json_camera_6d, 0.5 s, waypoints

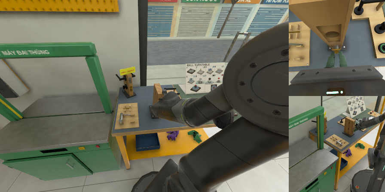R 109 109 663, -6 38 92, 99 -6 10, 14. Base. Head 47 38. Camera 589, 0 -79 -61
{"arm": {"position": [0.109, 0.109, 0.663], "rotation": [-0.096, -0.922, 0.375, 0.993, -0.064, 0.095], "gripper": 0.014}, "base": [0.000, 0.000, 0.000], "head": [0.822, 0.659]}

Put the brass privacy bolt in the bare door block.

{"arm": {"position": [0.107, 0.098, 0.674], "rotation": [-0.096, -0.922, 0.375, 0.993, -0.064, 0.095], "gripper": 0.011}, "base": [0.000, 0.000, 0.000], "head": [0.822, 0.659]}
